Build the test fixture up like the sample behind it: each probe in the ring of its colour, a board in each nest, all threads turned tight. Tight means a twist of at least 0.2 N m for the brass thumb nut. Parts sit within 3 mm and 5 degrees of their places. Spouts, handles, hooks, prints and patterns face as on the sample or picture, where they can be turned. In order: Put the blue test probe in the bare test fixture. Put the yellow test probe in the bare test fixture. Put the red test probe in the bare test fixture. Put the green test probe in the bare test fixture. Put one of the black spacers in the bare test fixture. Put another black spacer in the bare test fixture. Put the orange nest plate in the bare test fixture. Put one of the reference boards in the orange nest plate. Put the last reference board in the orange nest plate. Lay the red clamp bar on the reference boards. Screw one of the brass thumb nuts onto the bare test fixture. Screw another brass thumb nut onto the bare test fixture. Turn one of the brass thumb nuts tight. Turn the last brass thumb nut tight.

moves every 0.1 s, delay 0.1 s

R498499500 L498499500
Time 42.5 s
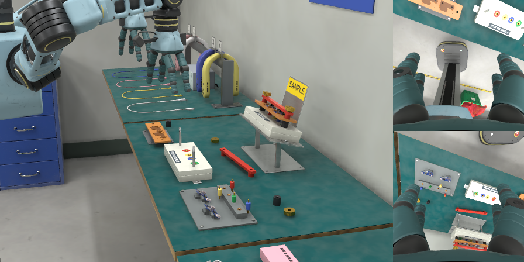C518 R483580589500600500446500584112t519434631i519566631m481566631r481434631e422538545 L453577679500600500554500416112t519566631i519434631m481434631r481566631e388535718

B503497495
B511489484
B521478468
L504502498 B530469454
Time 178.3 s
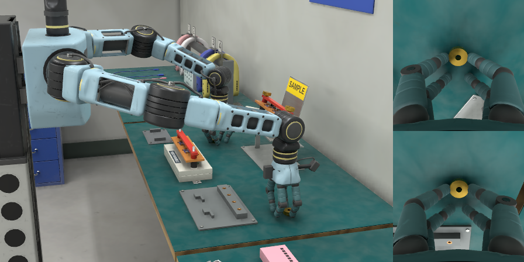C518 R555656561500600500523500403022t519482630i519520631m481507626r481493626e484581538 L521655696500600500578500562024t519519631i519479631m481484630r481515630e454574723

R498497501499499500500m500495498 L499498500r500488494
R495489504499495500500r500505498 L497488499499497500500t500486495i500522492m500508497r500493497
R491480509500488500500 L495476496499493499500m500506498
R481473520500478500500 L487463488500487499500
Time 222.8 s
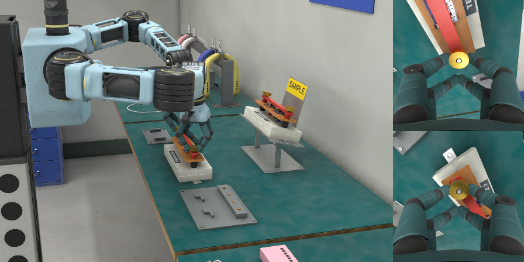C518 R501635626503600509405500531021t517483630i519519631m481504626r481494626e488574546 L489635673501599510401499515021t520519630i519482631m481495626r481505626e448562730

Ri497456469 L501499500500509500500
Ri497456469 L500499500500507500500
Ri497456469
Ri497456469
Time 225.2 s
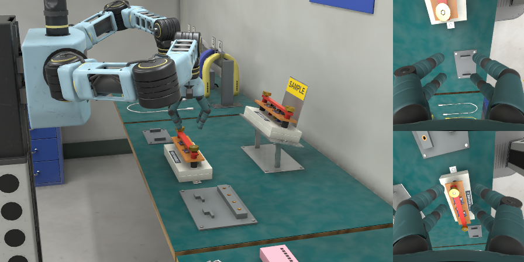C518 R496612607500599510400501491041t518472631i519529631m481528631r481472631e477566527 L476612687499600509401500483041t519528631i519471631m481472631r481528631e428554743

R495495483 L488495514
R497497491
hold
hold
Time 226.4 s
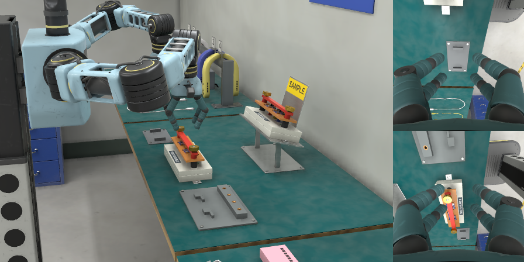C518 R494610602498600509402500482041t518472631i519529631m481528631r481472631e474566524 L472610692497599510403500475041t519528631i519471631m481472631r481528631e425555745

hold
hold
hold
hold
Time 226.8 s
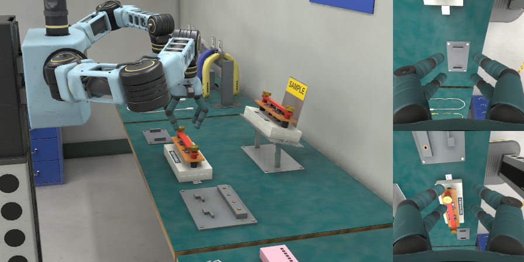C518 R494610602498600509402500482041t518472631i519529631m481528631r481472631e474566524 L472610692497599510403500475041t519528631i519471631m481472631r481528631e425555745

done
